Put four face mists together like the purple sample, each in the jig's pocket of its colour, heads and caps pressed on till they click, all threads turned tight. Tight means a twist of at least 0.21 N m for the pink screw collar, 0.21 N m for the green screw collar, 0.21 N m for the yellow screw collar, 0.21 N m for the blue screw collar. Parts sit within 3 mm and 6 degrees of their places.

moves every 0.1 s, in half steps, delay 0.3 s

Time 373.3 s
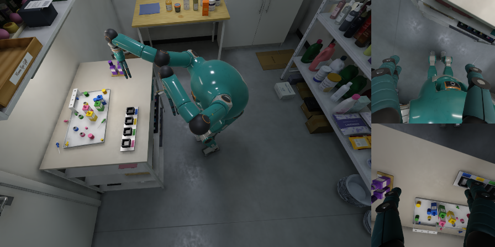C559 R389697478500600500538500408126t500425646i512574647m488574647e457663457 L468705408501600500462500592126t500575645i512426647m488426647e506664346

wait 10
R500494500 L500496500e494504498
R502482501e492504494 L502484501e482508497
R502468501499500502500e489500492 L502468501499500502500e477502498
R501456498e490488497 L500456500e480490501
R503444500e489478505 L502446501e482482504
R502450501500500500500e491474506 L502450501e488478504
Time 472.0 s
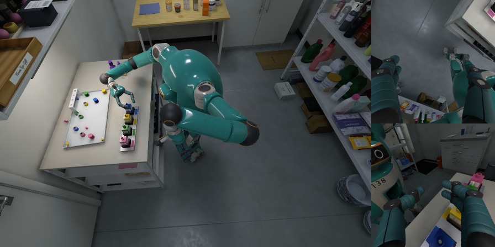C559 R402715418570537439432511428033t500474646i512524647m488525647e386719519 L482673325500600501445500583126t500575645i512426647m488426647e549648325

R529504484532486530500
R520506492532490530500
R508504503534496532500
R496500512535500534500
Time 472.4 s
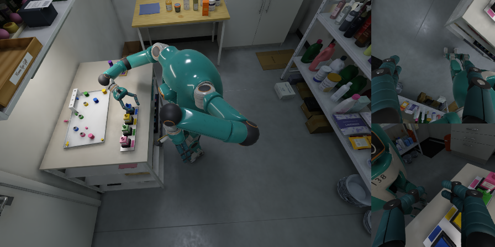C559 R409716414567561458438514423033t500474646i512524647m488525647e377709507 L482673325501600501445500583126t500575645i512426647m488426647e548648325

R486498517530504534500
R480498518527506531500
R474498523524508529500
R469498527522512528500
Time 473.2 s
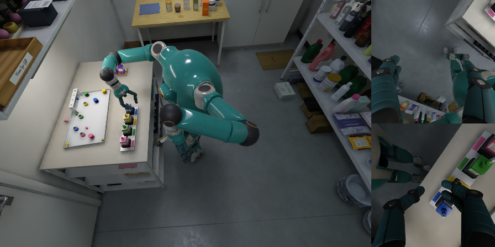C559 R401717422528595487425513435033t500474646i512524647m488525647e370687498 L482673325500600501445500583126t500575645i512426647m488426647e548648325

R449498545516524529500e501444530
R462500532511518520500e503470520
R478502517506510512500
hold
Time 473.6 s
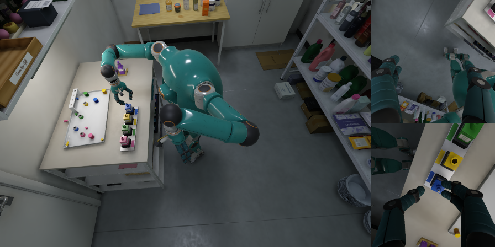C559 R389717431505600497414503450033t500474646i512524647m488525647e370677503 L482673325500600501445500583126t500575645i512426647m488426647e548648325

R500500500
hold
B500501501
B504504510
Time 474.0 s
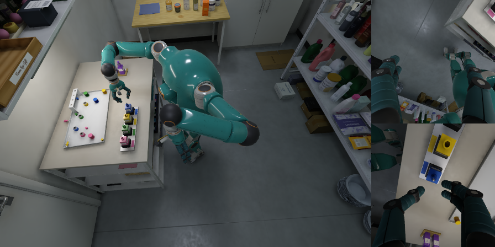C559 R387717433500600500411500454033t500474646i512524647m488525647e370675504 L482673325501600501445500583126t500575645i512426647m488426647e549648325

B509511525
B515518542
B519525555
B522528563
B523529566
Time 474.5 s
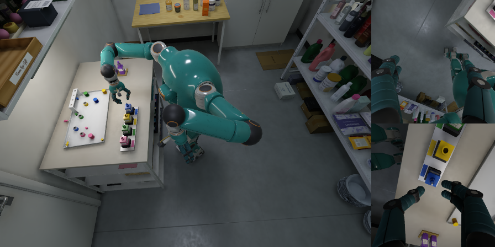C559 R387717421500600499415500447033t500474646i512524647m488525647e366675490 L490672320501600500439500579126t500575645i512426647m488426647e557647324

B521528562
B518524554
B514518541
B508510524
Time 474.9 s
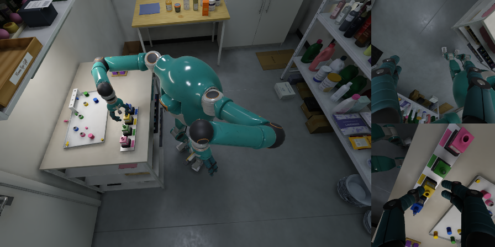C559 R393717389500600500425500434033t500474646i512524647m488525647e360675449 L512673307500600501426500568126t500575645i512426647m488426647e579648323

B504504511
B506503513
B513508528
B521514545
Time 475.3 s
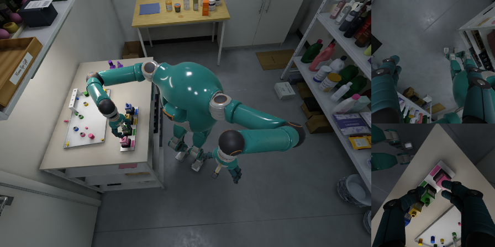C559 R400717369500600500433500426033t500474646i512524647m488525647e360675430 L527673301500600501419499559126t500575645i512426647m488426647e589648324

B528518557
B531521564
B531521565
B529519560
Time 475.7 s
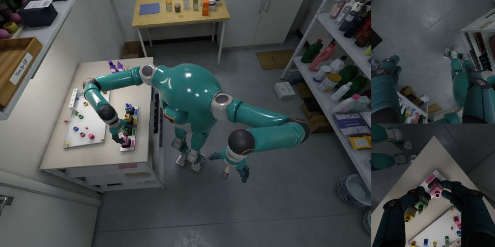C559 R405717353500600499440500420033t500474646i512524647m488525647e360675405 L538673298500600500414500551126t500575645i512426647m488426647e600648326

B524516551
B517511537
B509506520
hold
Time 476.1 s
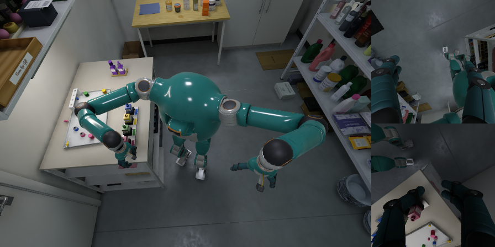C559 R419717321500600500457500410033t500474646i512524647m488525647e365675365 L560673292500600501406500534126t500575645i512426647m488426647e615647332

hold
hold
hold
hold
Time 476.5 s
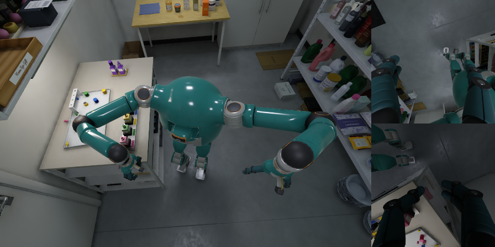C559 R424717314500600500461500408033t500474646i512524647m488525647e367675358 L567673292500600501404500529126t500575645i512426647m488426647e618648334

hold
hold
R485494507
R469490512500502500500
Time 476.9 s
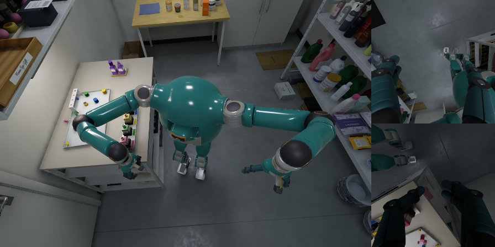C559 R424717314500600500461500408033t500474646i512524647m488525647e367675358 L567673291500600501404500529126t500575645i512426647m488426647e618648334

R442498523500506500500
R418510533500508500500
R401518540498510499500
R387524545498512499500
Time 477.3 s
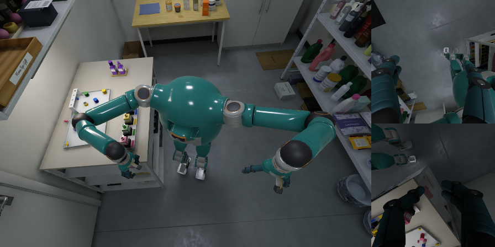C559 R417716317500600500460500409033t500474646i512524647m488525647e363674365 L567673291500600501404500529126t500575645i512426647m488426647e618647334

R380526548498514499500
R380526548497516500500
R383526547499516502500
R380526548500516500500
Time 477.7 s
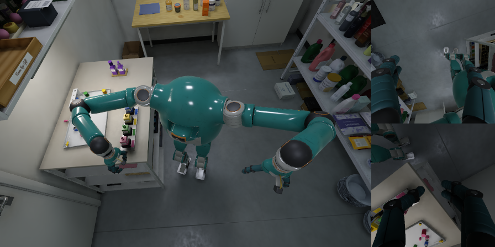C559 R393720326501600499452499412033t500474646i512524647m488525647e356669391 L567673292500600501404500529126t500575645i512426647m488426647e618648334

R380526548498518499500
R380526548497518500500
R380526548499518502500
R382526549499518502500
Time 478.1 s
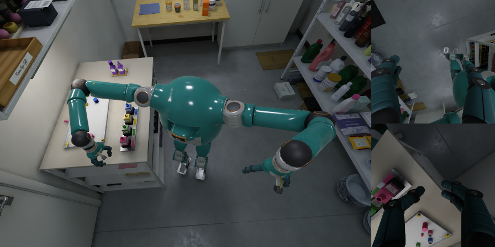C559 R371725335501600498443499418033t500474646i512524647m488525647e358657411 L567673292500600501404500529126t500575645i512426647m488426647e618648334

R382526549497518500500
R380526548498518499500
R382528549500516500500
R383528547499516502500
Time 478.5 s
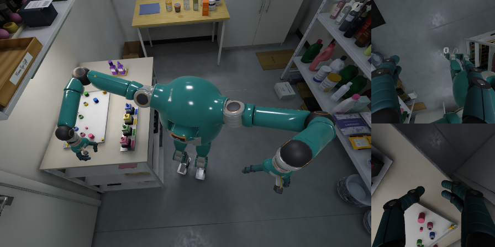C559 R345731345501600496432498427033t500474646i512524647m488525647e361651417 L567673292500600501404500529126t500575645i512426647m488426647e618648334

R382526549499516502500
R385526548500514500500
R392526546502512501500
R402522538500510503500e484554464
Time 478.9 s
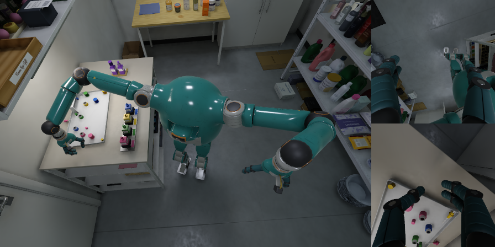C559 R319737355502600495423498436033t500474646i512524647m488525647e359656415 L567673292500600501404500529126t500575645i512426647m488426647e618648334

R427514527499506502500
R454508516499504502500
R476506510
hold
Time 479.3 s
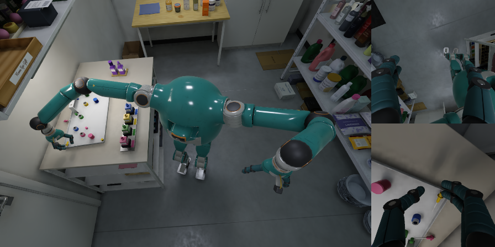C559 R297742365502600494418499443033t500474646i512524647m488525647e356668408 L567673292500600501404500529126t500575645i512426647m488426647e618647334

R500500500502500501500
hold
hold
hold
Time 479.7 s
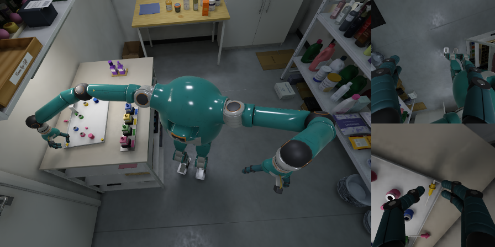C559 R292743366502600494417498444033t500474646i512524647m488525647e355671406 L567673292500600501404500529126t500575645i512426647m488426647e618647334

R497504508t500502500i500499500m500499500
R497510515502502501500t500506498i500496499m500496499
R498514513t500502500i500499500m500499500
R501516508t500504499i500497499m500497499
R505512506t500501500i500498500m500498500
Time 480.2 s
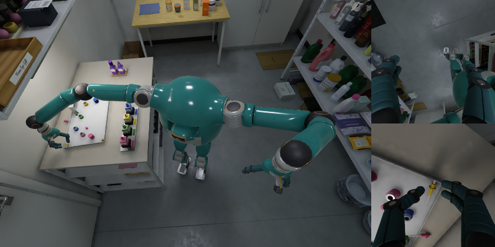C559 R292744368501600495417498444030t500476645i512523647m488523647e355671407 L567673292500600501404500529126t500575645i512426647m488426647e618647334

R510506507t500502500
R513502509t500500501
R515504510t500502500i500499500m500499500
R511506508t500499500
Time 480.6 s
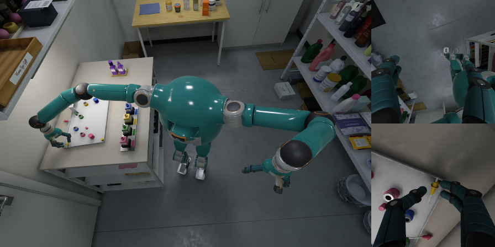C559 R293746369501600495417498444025t500479645i512521646m488521646e355670408 L567673292500600501404500529126t500575645i512426647m488426647e618647334

R510508507t500499500
R508512506t500499500
R508514506i500501501
R507518505m500500501
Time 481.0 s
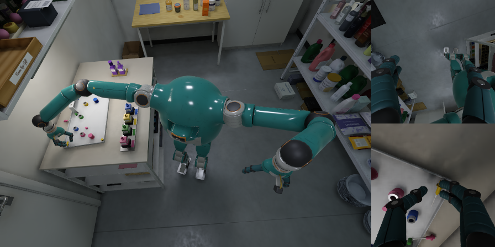C559 R296747371501600495417498444024t500479645i512519646m488520646e356667411 L567673292500600501404500529126t500575645i512426647m488426647e618647334

R503520502i500502501
Ri500504502m500504502
R500514500
Ri500501500
